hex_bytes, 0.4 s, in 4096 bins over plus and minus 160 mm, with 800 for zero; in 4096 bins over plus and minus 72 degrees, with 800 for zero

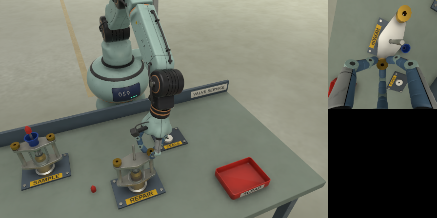R -42 600 554, -19 98 -9, -26 4 97, 22, tips 0 -20 145, 17 9 145, -16 10 144. Base. Camera 1566, 0 61 79, 100 0 0

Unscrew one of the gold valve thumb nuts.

8017F97FB819856AC3CE68007368478FB88687A72589B85D800800800
